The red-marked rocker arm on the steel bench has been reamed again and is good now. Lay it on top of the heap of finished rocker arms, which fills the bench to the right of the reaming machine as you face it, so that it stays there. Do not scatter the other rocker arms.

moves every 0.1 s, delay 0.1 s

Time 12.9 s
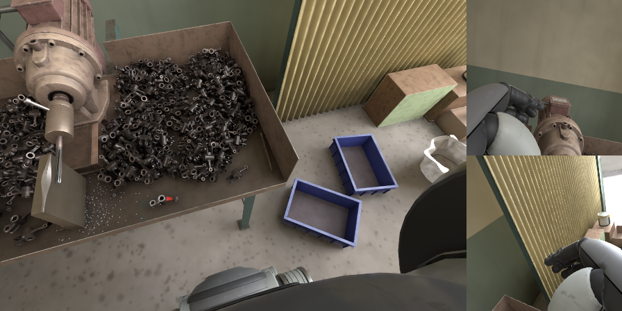C560 R497522325457554573588505548081t513490603i518589604m503590605r489590602l476588586e565474302 L397546286552551569564530429081t513510603i518411604m503411605r489410602l476412586e409599203

hold
R495504499500498499500t500503501i500497501m500496500r500496500l500497501
R487511499500495497500t500507501i500493501m500493500r500493500l500495503
R479519497500491494500t500510501i500490501m500490500r500490500l500493504
R474526494501489492500t500511500i500490500m500489500r500490500l500494503
R473532490501487492500t500511500i500490500m500489500r500489500l501494503
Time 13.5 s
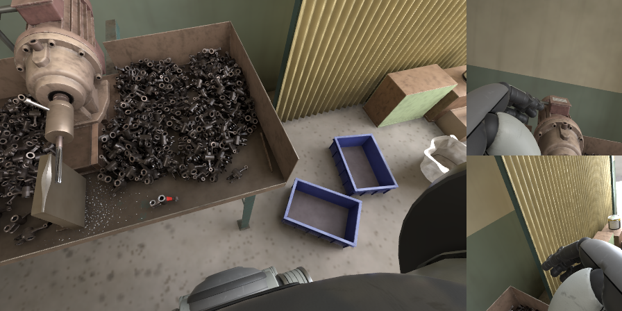C560 R491528324454556569583499556070t513498605i518580606m503581605r490581602l476582589e560475304 L397546286552551569564530429081t513510603i518411604m503411605r489410602l476412586e409599203

R472536488500485491500t500506500i500497500m500498500r500494500l501495502
R473538485500485490500t501520499i500490500m500494500r500496500l500494502e459509507
R475539483501485490500t500502500i500499500m500498500r500499500l500499500
R477540481501484491500t500508500i500496500m500496500r500499500l500498500
R480540480500484491500t499492500i500502500m500499500
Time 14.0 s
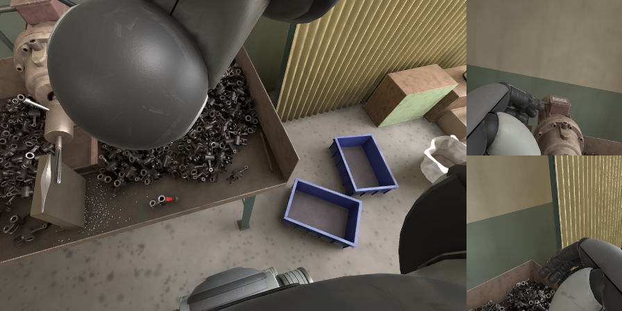C560 R476548315448564556563485576045t513513605i518570606m503572605r490573602l477575592e538480309 L397546285552551569564530429081t513510603i518411604m503411605r489410602l476412586e408599203

R483541480500485490500
R484541479501485490500t500494500
R485542479501485490500e468536508
R487542478500485490500e478551515
R491543478500485491500e485558515
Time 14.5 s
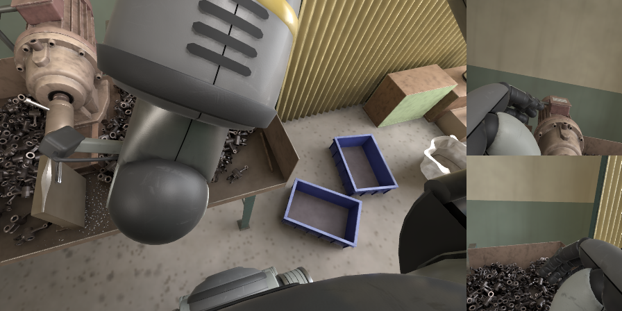C560 R466571304447574541535475590051t513507605i518571606m503571605r490572602l477574591e517494312 L397546285552551569564530429081t513510603i518411604m503411605r489410602l476412586e408599204

R493544478500485491500e489558512
R496544477501485490500e493556508
R499544478501485490500e498555505
R504541480500485491500e504549504
R509538484500487492500e504536502
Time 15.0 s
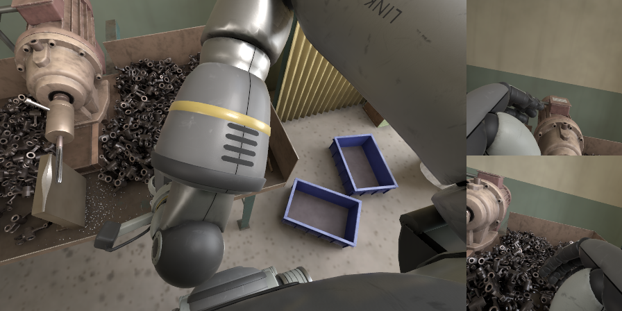C560 R464596291452583527503470596051t513507605i518571606m503571605r490572602l477574591e512526318 L397546286552551569564530429081t513510603i518411604m503411605r489410602l476412586e409600204

R512531488500489493500e494514497
R513522491500491495500e484495493
R510513496500495497500e485490493
R504505500500498498500
hold
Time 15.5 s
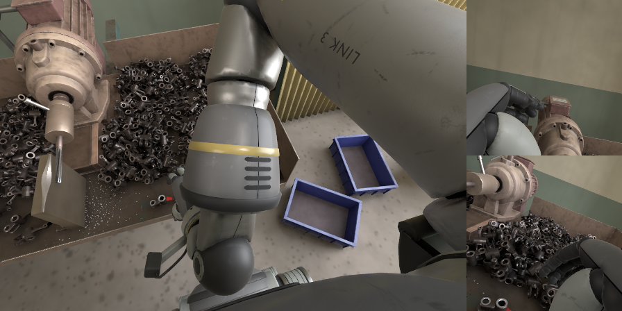C560 R470609286456588520484471594051t513507605i518571606m503571605r490572602l477574591e508533316 L397546286552551569564531429081t513510603i518411604m503411605r489410602l476412586e409599204

R500500500
Ri500501500l500499500
R495505502t500503500i500497500m500496500r500496500l500495500
R486513506t500504500i500496500m500495500r500495500l500494500
R480520508t500504500m500495500r500495500l500495500
R479525508t500504500i500496500m500495500r500495500l500495500e487510492
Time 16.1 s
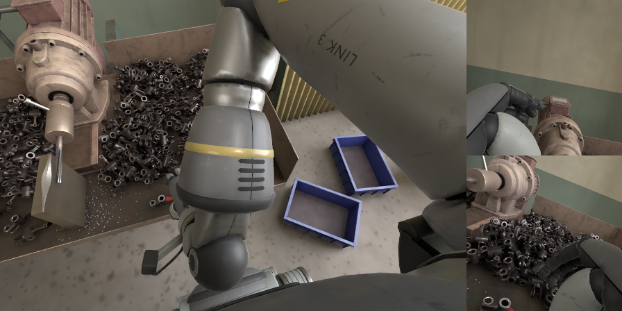C560 R467612287457588520484471594047t513509605i518569606m503568605r490569602l477569592e506533315 L397546286552551569564530429081t513510603i518411604m503411605r489410602l476412586e408600203

R483526506t500504500i500495500m500495500r500495500l500494500e485510490
R488523505t500504500i500495500m500495500r500495500l500495500e488509491
R493516503t500504500i500494500m500495500r500495500l500495500e492507493
R496511502t500505500i500494500m500495500r500495500l500495500e494505496
R498506501t500505500i500494500m500495500r500495500l500495500e496503497
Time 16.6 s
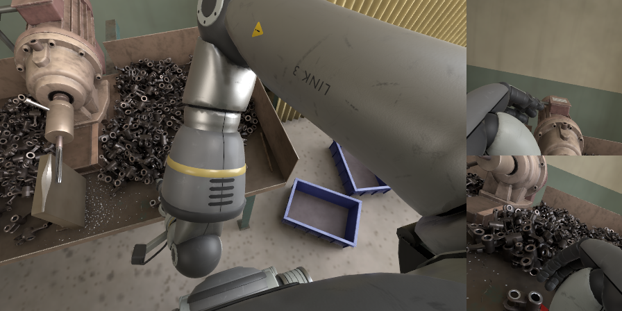C560 R459624290457588520484471594034t513515605i518562606m503561605r490562602l477561592e500538311 L397546286552551569564530429081t513510603i518411604m503411605r489410602l476412586e409599204

Rt500505500i500494500m500495500r500495500l500495500
R500500500t500505500i500494500m500495500r500495500l500495500
Rt500505500i500493500m500495500r500495500l500495500
Rt500506500i500493500m500495500r500495500l500495500
Rt500505500i500493500m500495500r500495500l500495500
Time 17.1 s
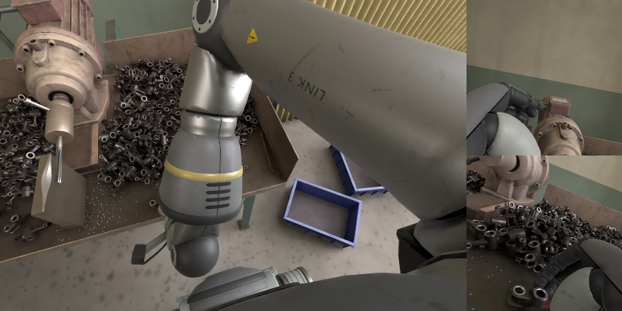C560 R458625291457588520484471594018t513522605i518553606m504553605r490554602l477553592e499539310 L397546286552551569564531429081t513510603i518411604m503411605r489410602l476412586e408599203

Rt500506500m500494500r500495500l500495500
Rt500501500i500498499m500496500r500495500l500495500
Rt500508498i500494498m500499499r500493500l500495500
Rt501514496i499491497m500498498
Rt501516495i499491497m500497498
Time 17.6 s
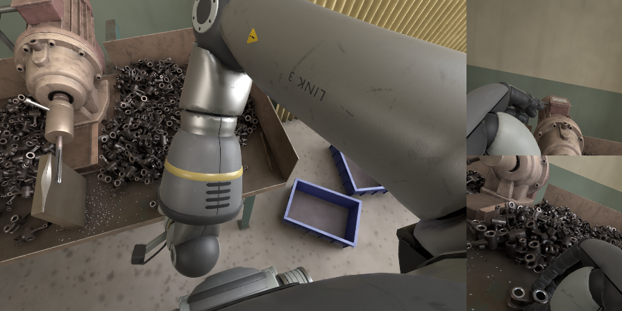C560 R458625290457588520484471594012t513524605i518549606m503549606r490546603l477546592e499539310 L397546286552551569564530429081t513510603i518411604m503411605r489410602l476412586e409599203

Rm500496498r500497499
Rt500516495i499490497m500495498l500499500
hold
R500498500l500499500
R501492500t500516495m501495498e505497504
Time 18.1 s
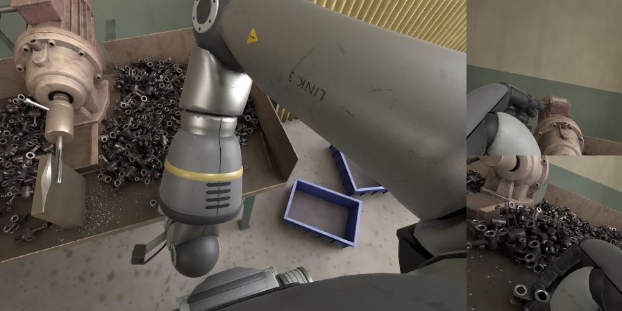C560 R458625290457588520484471594010t514526605i517548606m503549605r489543603l477543592e499539310 L397546286552551569564530429081t513510603i518411604m503411605r489410602l476412586e409599203

R501483501t500517494i500490496e511494508
R501473503e518489512
R502466507i500490496r501498499e526485516
R504462514e533481518
R506464520e534475516
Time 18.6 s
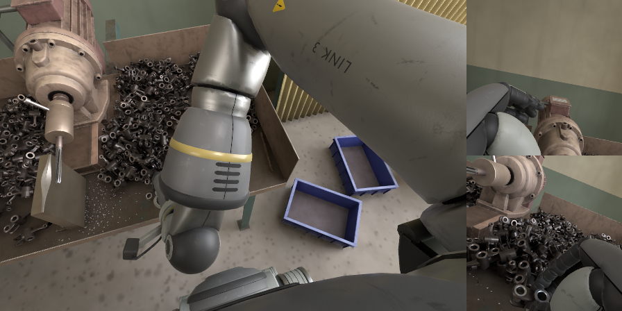C560 R459614292457588520484471594009t514526605i518547606m503549605r489543603l477543592e507534316 L397546285552551569564531429081t513510603i518411604m503411605r489410602l476412586e409599203

R508471526
R509479528
R508488525
R506494519e512482501
R503497510e502488498
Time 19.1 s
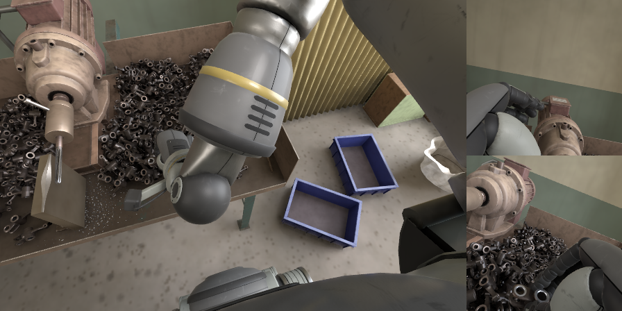C560 R463600305457588520484471594009t514526605i518547606m503549605r490543603l477543592e524520322 L397546286552551569564531429081t513510603i518411604m503411605r489410602l476412586e408599203

R501499503500501500500
hold
hold
R492499508500501500500e504505502
R484499516500502500500e509511504
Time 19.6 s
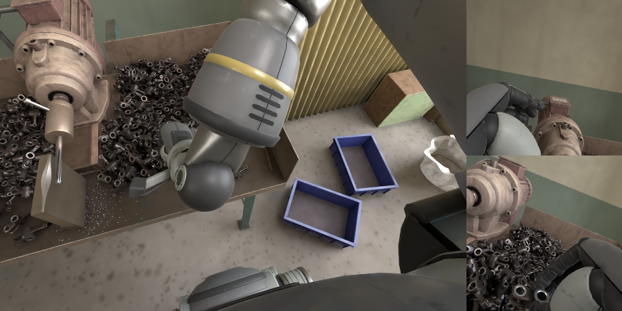C560 R464600308457588520485471595009t514526605i518547606m503549605r490543603l477543592e525517321 L397546286552551569564530429081t513510603i518411604m503411605r489410602l476412586e409599203

R478500525500504500500e512517504
R474500529500505500500e510522504
R473501531500505500500e504521502
R473503532500505500500e495514500
R473506531500505500500
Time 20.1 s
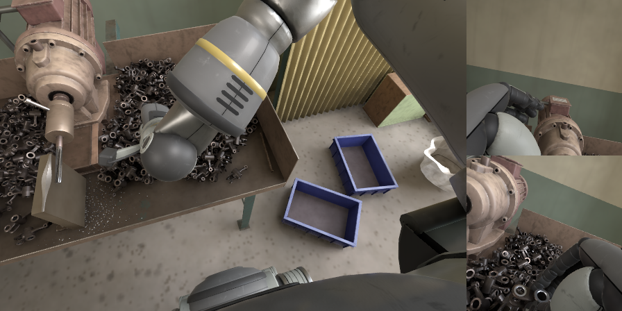C560 R453600319458588522491471595009t514526605i518547606m503549605r490543603l477543592e529526324 L397546286552551569564530429081t513510603i518411604m503411605r489410602l476412586e408600204

R474510528500504501500
R479515523
R485518517501501500500
R491519510
R495516504
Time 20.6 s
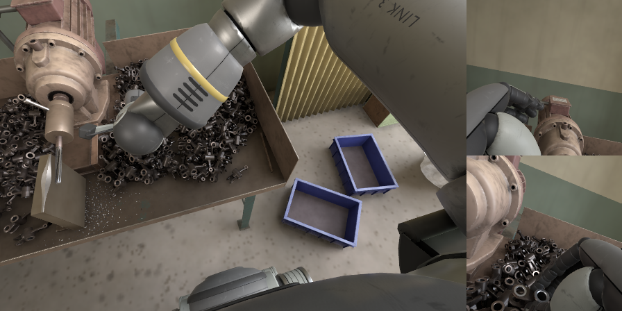C560 R440606335460588526497471596009t514526605i518547606m503549605r490543603l477543592e522533321 L397546286552551569564530429081t513510603i518411604m503411605r489410602l476412586e408599203

R499512502
R500509500
R500507499
R500506499t498516495m500494498
hold
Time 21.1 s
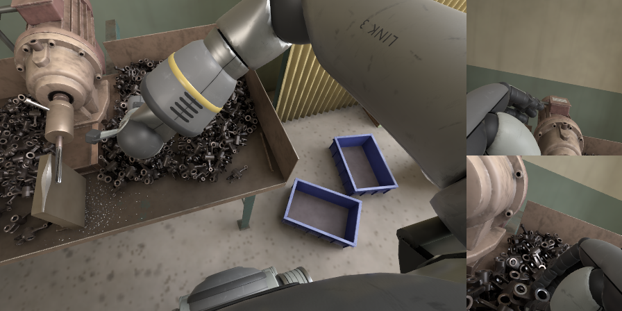C560 R439612337460588526498470595009t514527605i518548606m503549606r490544603l477543592e520537321 L397546286552551569564530429081t513510603i518411604m503411605r489410602l476412586e408599204

R500503498499500500500
hold
hold
hold
R500503498t499510497i499493497m501496498r500498499
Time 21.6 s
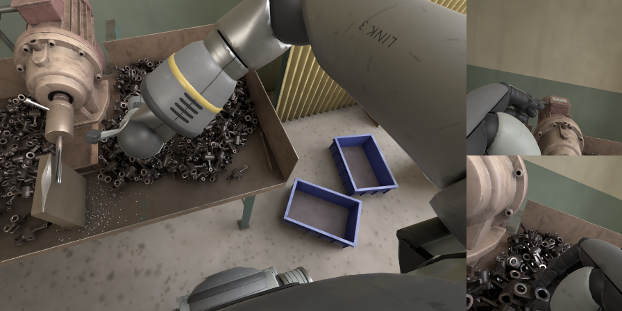C560 R438612337460588526498471596009t514527605i518548606m503549606r490544603l477543592e520537321 L397546286552551569564530429081t513510603i518411604m503411605r489410602l476412586e409600203

Rt500502500i500499500m500499500r500499500
R500502498t500499500i500501500m500501500r500501500l500501500
R500500498
R500495498t499498500m500500499r500501500l500502500
R501489498i500500499m500501500r500501500l500502500
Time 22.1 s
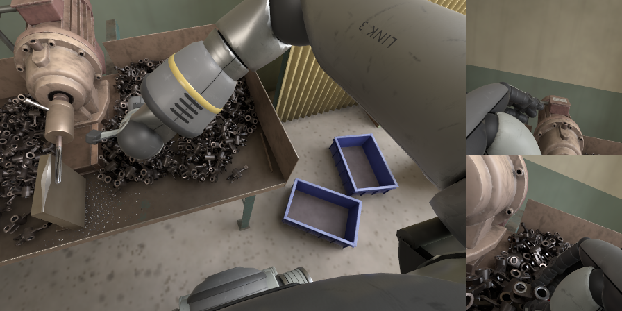C560 R438612337460588526498471596012t515526605i519550607m503551606r490545603l477543592e520537321 L397546286552551569564530429081t513510603i518411604m503411605r489410602l476412586e409599203

R502480499t499496500i500504500m500504500r500504500l500504500
R505473498t499493499i500509499m500508499r500510500l500509500
R512467494t499491499i499511499m500509499r500514500l500513500
R518463490t499491500i499511500m500510500r500515499l500516500
R525464488t500490500i499511500m500510500r500509499l499513501e522470504
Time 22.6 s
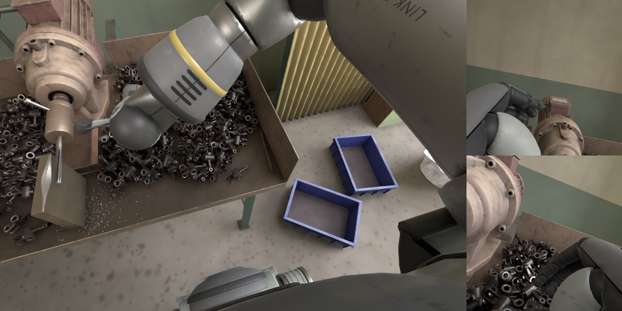C560 R441601335460588526498471596027t513519604i518557605m503558605r489554603l477553592e524529322 L397546286552551569564531429081t513510603i518411604m503411605r489410602l476412586e409599203

R527469486t500490500i500510500m500510500r500512499l500515500e523473502
R524478487t500489500i500510500m500511500r500513500l501512500e520481501
R519486490i500508500r500511500l501509499e515488501
R510494495t500496500
Rl500503499
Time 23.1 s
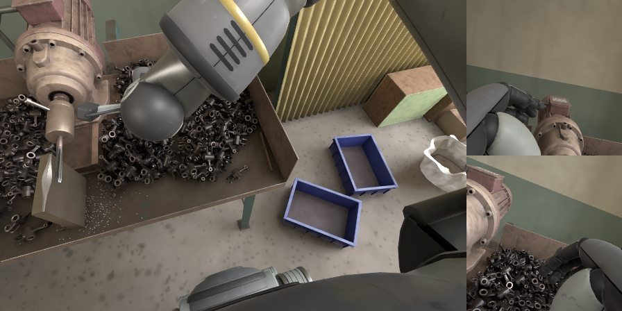C560 R454586329460588526498471596057t513504605i518573606m503574605r489574602l477575592e535517324 L397546286552551569564530429081t513510603i518411604m503411605r489410602l476412586e409600204

R500500500
hold
hold
hold
hold
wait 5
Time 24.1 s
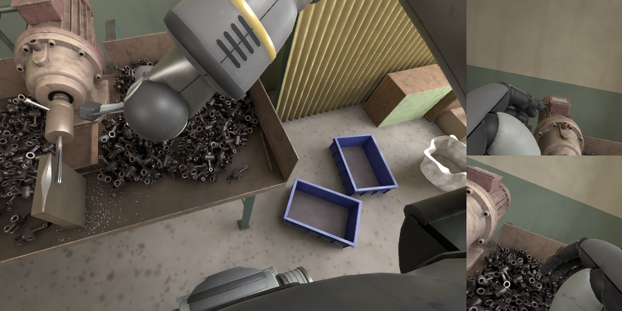C560 R455585328460588526498471596060t513503604i518575606m503575605r489576602l477577591e536516324 L397546286552551569564530429081t513510603i518411604m503411605r489410602l476412586e409599203

hold
hold
hold
hold
hold
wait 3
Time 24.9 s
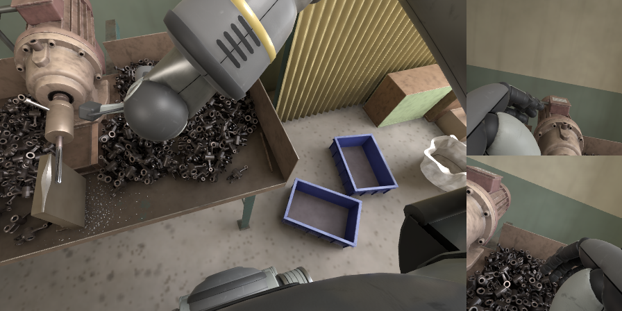C560 R455585328460588526498471596060t513503604i518575606m503575605r489576602l477577591e536516324 L397546286552551569564530429081t513510603i518411604m503411605r489410602l476412586e409599203

hold
hold
hold
hold
hold
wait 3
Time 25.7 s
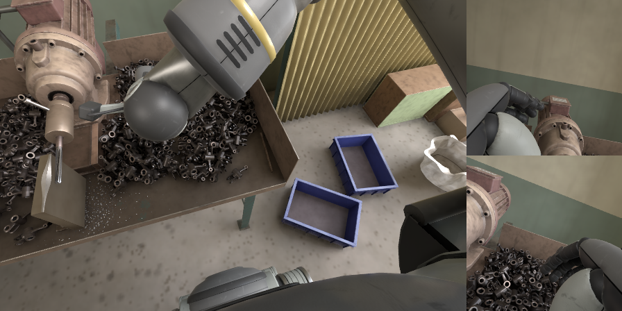C560 R455585328460588526498471596060t513503604i518575606m503575605r489576602l477577591e536516324 L397546286552551569564530429081t513510603i518411604m503411605r489410602l476412586e409599203

hold
hold
hold
hold
hold
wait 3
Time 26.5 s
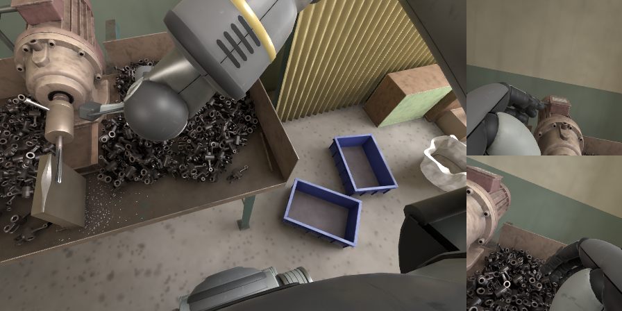C560 R455585328460588526498471596060t513503604i518575606m503575605r489576602l477577591e536516324 L397546286552551569564530429081t513510603i518411604m503411605r489410602l476412586e409599203

hold
hold
hold
hold
hold
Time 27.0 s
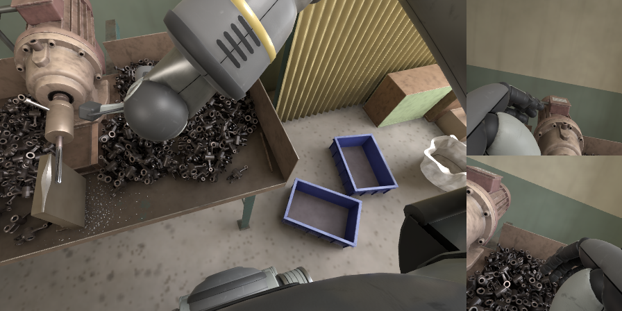C560 R455585328460588526498471596060t513503604i518575606m503575605r489576602l477577591e536516324 L397546286552551569564530429081t513510603i518411604m503411605r489410602l476412586e409599203

hold
hold
hold
hold
hold
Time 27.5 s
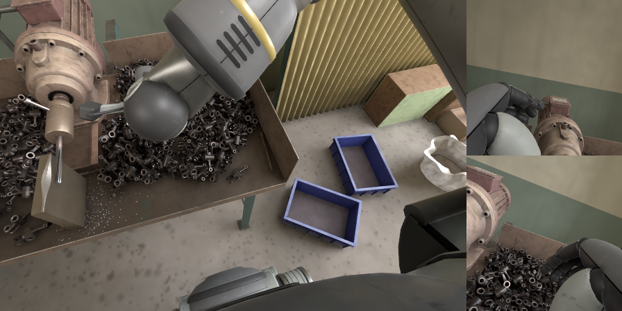C560 R455585328460588526498471596060t513503604i518575606m503575605r489576602l477577591e536516324 L397546286552551569564530429081t513510603i518411604m503411605r489410602l476412586e409599203

done
